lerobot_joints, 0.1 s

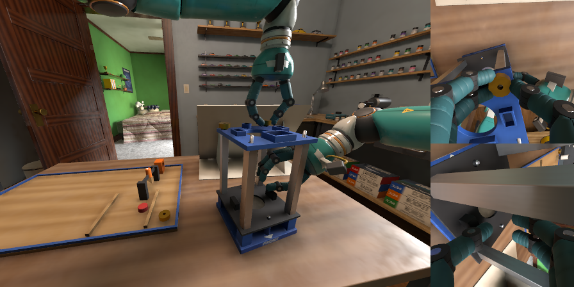R joints 72 32 -56 58 -59 71 97, 527 13 97, -23 78 -58, -17 56 81, 21, tips 0 -20 145, 12 19 146, -12 19 146. L joints 105 28 -71 56 -87 96 -19, 574 29 238, 0 0 -100, 34 -94 0, 15, tips 0 16 144, 12 -16 146, -12 -16 146. Torso joints 470. Base. Head 19 17. Camera 195 31 286, 90 32 -30, 33 -94 0
{"right_j1.pos": 72.1, "right_j2.pos": 32.5, "right_j3.pos": -56.2, "right_j4.pos": 58.0, "right_j5.pos": -58.9, "right_j6.pos": 71.0, "right_j7.pos": 96.8, "right_grip.pos": 17, "right_thumb_x.pos": 0.0, "right_thumb_y.pos": -19.5, "right_thumb_z.pos": 145.4, "right_index_x.pos": 11.5, "right_index_y.pos": 18.9, "right_index_z.pos": 146.5, "right_middle_x.pos": -11.5, "right_middle_y.pos": 18.9, "right_middle_z.pos": 146.5, "left_j1.pos": 105.1, "left_j2.pos": 27.9, "left_j3.pos": -70.9, "left_j4.pos": 56.2, "left_j5.pos": -87.1, "left_j6.pos": 95.8, "left_j7.pos": -19.4, "left_grip.pos": 12, "left_thumb_x.pos": 0.0, "left_thumb_y.pos": 16.4, "left_thumb_z.pos": 144.2, "left_index_x.pos": 11.5, "left_index_y.pos": -15.9, "left_index_z.pos": 145.8, "left_middle_x.pos": -11.5, "left_middle_y.pos": -16.4, "left_middle_z.pos": 146.1, "t1.pos": 469.8, "forward.pos": 0.0, "left.pos": 0.0, "turn_left.pos": 0.0, "pan.pos": 19.4, "tilt.pos": 17.2}

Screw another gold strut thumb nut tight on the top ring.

{"right_j1.pos": 72.0, "right_j2.pos": 32.3, "right_j3.pos": -56.3, "right_j4.pos": 57.7, "right_j5.pos": -59.0, "right_j6.pos": 70.9, "right_j7.pos": 96.6, "right_grip.pos": 24, "right_thumb_x.pos": 0.0, "right_thumb_y.pos": -27.7, "right_thumb_z.pos": 147.7, "right_index_x.pos": 11.5, "right_index_y.pos": 18.8, "right_index_z.pos": 146.2, "right_middle_x.pos": -11.5, "right_middle_y.pos": 18.8, "right_middle_z.pos": 146.2, "left_j1.pos": 105.0, "left_j2.pos": 28.1, "left_j3.pos": -70.5, "left_j4.pos": 56.7, "left_j5.pos": -87.3, "left_j6.pos": 95.9, "left_j7.pos": -49.2, "left_grip.pos": 1, "left_thumb_x.pos": 0.0, "left_thumb_y.pos": 0.9, "left_thumb_z.pos": 137.7, "left_index_x.pos": 11.5, "left_index_y.pos": -3.3, "left_index_z.pos": 140.8, "left_middle_x.pos": -11.5, "left_middle_y.pos": -2.9, "left_middle_z.pos": 141.1, "t1.pos": 469.6, "forward.pos": 0.0, "left.pos": 0.1, "turn_left.pos": 0.0, "pan.pos": 19.4, "tilt.pos": 17.2}
